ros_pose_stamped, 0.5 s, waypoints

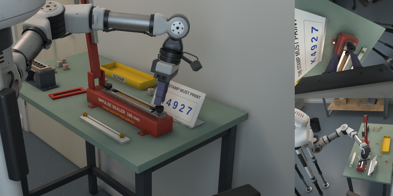R 682 -236 95, -17 17 -97, -98 -13 15, 36. Base. Camera -393 -667 609, 84 37 -40, 40 -92 -1
pose: {position: {x: 0.6815, y: -0.2361, z: 0.0950}, orientation: {x: -0.741, y: 0.660, z: 0.122, w: 0.005}}
gripper: {position: 0.0364}
base: {forward: 0.0000, left: 0.0000, turn_left: 0.000}

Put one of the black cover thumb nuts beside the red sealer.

pose: {position: {x: 0.6658, y: -0.2409, z: 0.0987}, orientation: {x: -0.471, y: 0.881, z: 0.044, w: 0.019}}
base: {forward: 0.0001, left: -0.0001, turn_left: 0.000}
